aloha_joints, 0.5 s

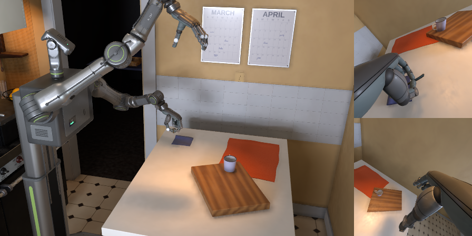R joints 123 6 32 13 -113 27, 708 57 1666, 0 0 -100, 100 0 0, 114, tips 18 -13 147, 25 124 148, 5 125 149, -15 125 145, -33 123 122. L joints 3 54 122 43 -76 43, 538 456 1028, 4 -19 -98, -98 -21 0, 0, tips 21 -44 128, 23 -63 130, 8 -53 77, -12 -51 69, -26 -49 62. Torso joints 869. Camera 1033 -1508 1992, -22 89 -39, 97 24 1
[0.060, 0.939, 2.131, 0.759, -1.327, 0.751, 0.00, 0.021, -0.044, 0.128, 0.023, -0.063, 0.130, 0.008, -0.053, 0.077, -0.012, -0.051, 0.069, -0.026, -0.049, 0.062, 2.144, 0.104, 0.552, 0.233, -1.972, 0.477, 1.00, 0.018, -0.013, 0.147, 0.025, 0.124, 0.148, 0.005, 0.125, 0.149, -0.015, 0.125, 0.145, -0.033, 0.123, 0.122, 0.869]

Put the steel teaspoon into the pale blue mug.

[0.322, 0.741, 1.969, 0.775, -1.410, 0.754, 0.00, 0.021, -0.048, 0.126, 0.023, -0.060, 0.128, 0.008, -0.053, 0.077, -0.013, -0.051, 0.068, -0.026, -0.049, 0.062, 2.144, 0.104, 0.555, 0.234, -1.974, 0.477, 1.00, 0.018, -0.013, 0.147, 0.025, 0.124, 0.148, 0.005, 0.125, 0.149, -0.015, 0.125, 0.145, -0.033, 0.123, 0.122, 0.869]
